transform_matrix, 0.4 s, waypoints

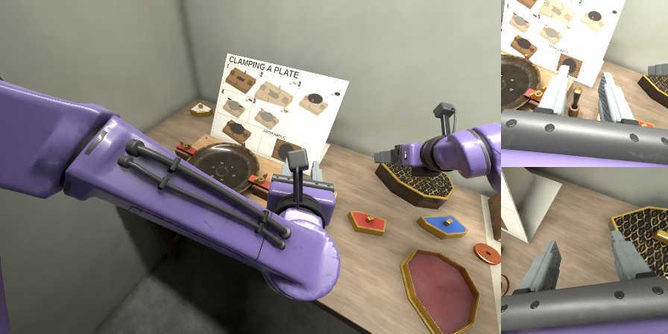R 567 -341 157, 69 7 -72, 10 -99 0, 66. L 434 -78 241, 95 -17 -26, -17 -98 -1, 40. Base. Head 3 46. Camera 130 4 552, 70 3 -72, 5 -100 0
right matrix: 0.713 0.101 0.694 0.567 0.072 -0.995 0.071 -0.341 0.698 0.000 -0.716 0.157; gripper: 0.066
left matrix: 0.251 -0.175 0.952 0.434 -0.050 -0.985 -0.167 -0.078 0.967 -0.006 -0.256 0.241; gripper: 0.040
base: 0.000 0.000 0.000
head: 0.049 0.800

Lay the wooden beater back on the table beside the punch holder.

right matrix: 0.717 0.094 0.691 0.567 0.068 -0.996 0.064 -0.340 0.694 0.002 -0.720 0.157
left matrix: 0.246 -0.179 0.952 0.433 -0.050 -0.984 -0.172 -0.078 0.968 -0.005 -0.251 0.244
base: 0.000 0.000 -0.001
